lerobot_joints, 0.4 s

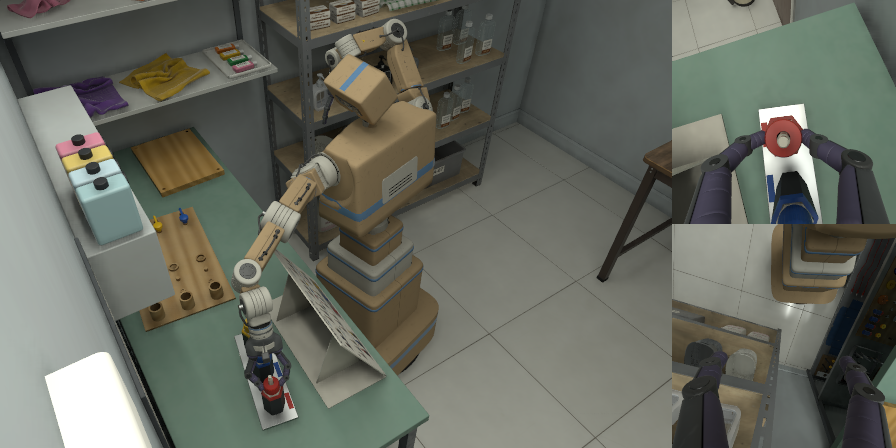R joints 144 18 -97 108 -84 47 90, 314 -146 238, 0 0 -100, 0 100 0, 126, tips 0 -74 146, 0 74 147. L joints 59 127 -128 34 -49 43 -103, -316 787 119, -35 21 -91, 52 85 0, 34, tips 0 25 145, 0 -26 146. Torso joints 348. Base. Camera -975 1238 1400, 50 -53 -68, -73 -68 -1
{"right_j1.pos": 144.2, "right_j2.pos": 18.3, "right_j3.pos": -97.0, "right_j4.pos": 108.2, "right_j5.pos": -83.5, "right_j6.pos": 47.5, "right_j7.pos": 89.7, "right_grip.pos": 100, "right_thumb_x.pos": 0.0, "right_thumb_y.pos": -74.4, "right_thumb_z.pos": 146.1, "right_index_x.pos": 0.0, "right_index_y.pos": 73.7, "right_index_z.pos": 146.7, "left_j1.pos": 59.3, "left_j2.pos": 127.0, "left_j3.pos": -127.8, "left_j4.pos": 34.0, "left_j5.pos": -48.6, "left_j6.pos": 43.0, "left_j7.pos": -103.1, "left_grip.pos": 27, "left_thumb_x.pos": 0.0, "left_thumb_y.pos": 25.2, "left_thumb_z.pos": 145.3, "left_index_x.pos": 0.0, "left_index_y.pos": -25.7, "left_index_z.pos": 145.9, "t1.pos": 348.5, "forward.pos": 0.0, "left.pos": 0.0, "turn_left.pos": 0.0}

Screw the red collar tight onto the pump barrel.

{"right_j1.pos": 144.2, "right_j2.pos": 18.2, "right_j3.pos": -97.0, "right_j4.pos": 108.1, "right_j5.pos": -83.5, "right_j6.pos": 47.5, "right_j7.pos": 89.7, "right_grip.pos": 100, "right_thumb_x.pos": 0.0, "right_thumb_y.pos": -74.4, "right_thumb_z.pos": 146.1, "right_index_x.pos": 0.0, "right_index_y.pos": 73.6, "right_index_z.pos": 146.8, "left_j1.pos": 60.3, "left_j2.pos": 140.7, "left_j3.pos": -122.5, "left_j4.pos": 49.6, "left_j5.pos": -35.4, "left_j6.pos": 37.4, "left_j7.pos": -126.7, "left_grip.pos": 15, "left_thumb_x.pos": 0.0, "left_thumb_y.pos": 2.8, "left_thumb_z.pos": 137.1, "left_index_x.pos": 0.0, "left_index_y.pos": 8.2, "left_index_z.pos": 131.4, "t1.pos": 348.5, "forward.pos": 0.1, "left.pos": 0.0, "turn_left.pos": 0.0}
